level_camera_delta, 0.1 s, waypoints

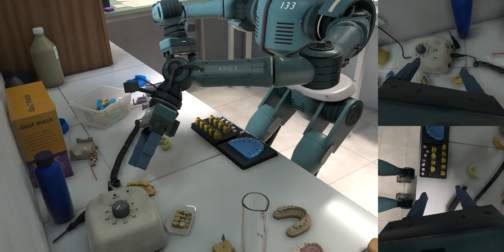R -31 382 966, 18 89 -42, -69 -19 -70, 69. L -131 409 582, -44 67 -61, -34 50 80, 98. Base. Camera 515, -3 49 87, 100 6 0

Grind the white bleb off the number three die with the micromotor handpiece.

R467503496490545485492 L481521499500500500500 B500500500
